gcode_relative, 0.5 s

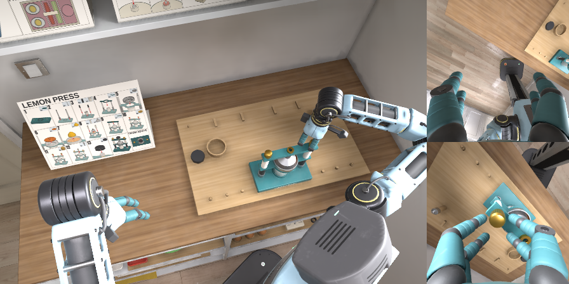R 312 -371 1092, 0 0 -100, -27 96 0, 35, tips 18 -25 131, 19 25 131, -19 23 131, -19 -23 131. L 412 260 1386, 0 0 -100, 0 -100 0, 112, tips 19 66 131, 19 -66 131, -19 -66 131, -19 66 131. Base. Camera 173 210 2047, 33 -32 -89, -69 -72 0

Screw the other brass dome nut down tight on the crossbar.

T1 G91 G1 X-16.9 Y9.1 Z0.1 A0.1 B0.0 C62.0 S34.2
T1 M100 (ring) 0.0 -1.0 -0.2
